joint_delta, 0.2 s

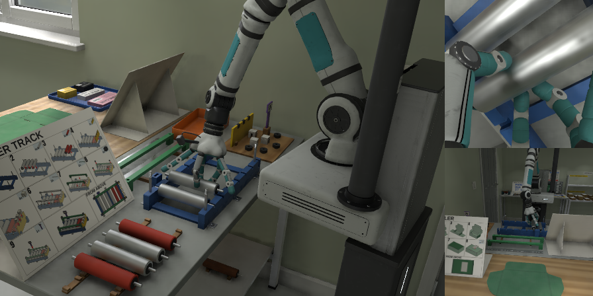R joints 3 28 131 38 29 42, 439 59 71, -2 31 -95, 17 -94 -31, 33, tips 0 -25 146, 110 -36 132, 11 21 145, -11 21 145, -111 -36 130. Torso joints 692. Base. Camera -289 1046 756, 51 -75 -42, -81 -58 7

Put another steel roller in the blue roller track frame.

R501519499526486470485t500530480i501499499m491476486r509476486l500500500 B500500500
